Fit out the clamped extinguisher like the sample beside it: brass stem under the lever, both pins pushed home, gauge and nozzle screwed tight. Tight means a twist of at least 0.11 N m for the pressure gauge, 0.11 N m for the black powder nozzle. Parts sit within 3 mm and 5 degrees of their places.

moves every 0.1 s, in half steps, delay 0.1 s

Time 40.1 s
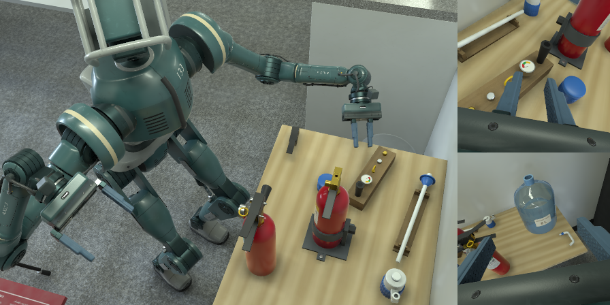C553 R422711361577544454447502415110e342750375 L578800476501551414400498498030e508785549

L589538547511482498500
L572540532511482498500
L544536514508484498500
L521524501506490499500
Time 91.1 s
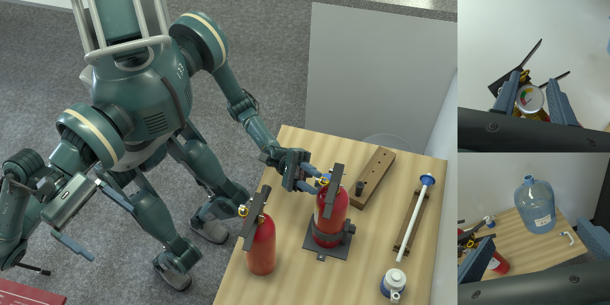C553 R422711361577544454447502415110e342750375 L530756416541450423479577439036e480804525

L517528544
L512532529
L502522501
L489496469
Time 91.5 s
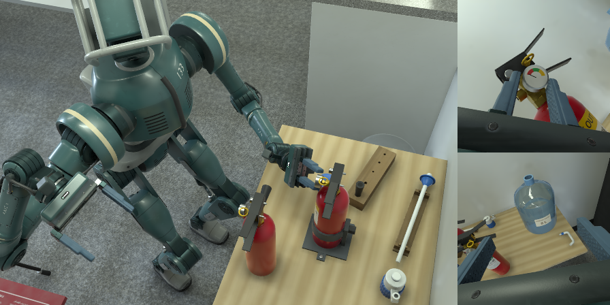C553 R422710361577544454447502415110e342750375 L532761420541450423479576439036e484802532

L484474454
L487470468
L498480499
L509506530
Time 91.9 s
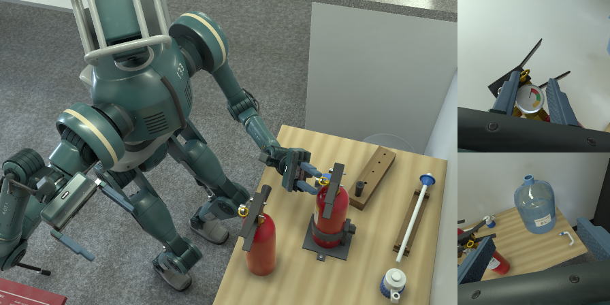C553 R422711361577544454447502415110e342750375 L530756416541451423479577439036e481804525

L517530544
L512532529
L502522501
L489496469
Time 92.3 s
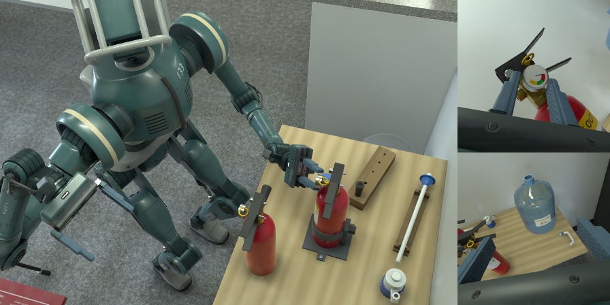C553 R422710361577544454447502415110e342750375 L532761420541450423479576439036e484802532

L484472454
L487470468
L498480496
L505502515
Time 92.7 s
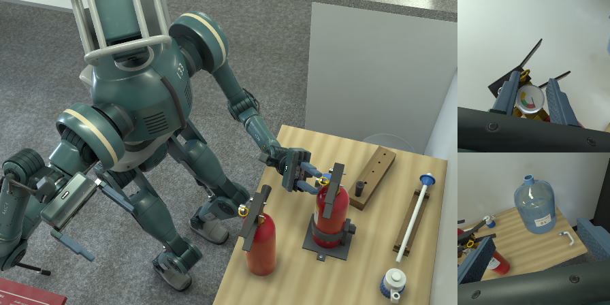C553 R422711361577544454447502415110e342750375 L530756415541450423479577439035e481804525

L508520517
L506518513
hold
hold
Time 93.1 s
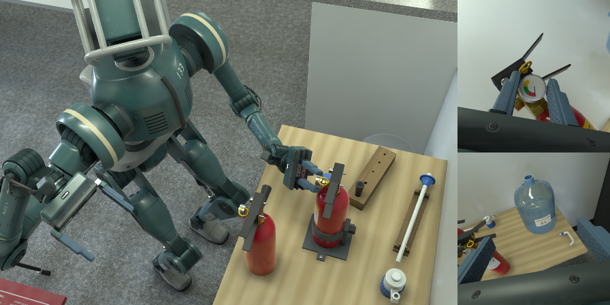C553 R422711361577544454447502415110e342750375 L531759418541451423479577439035e483803529

hold
L495496485
L491490473
L494484484
L501486506
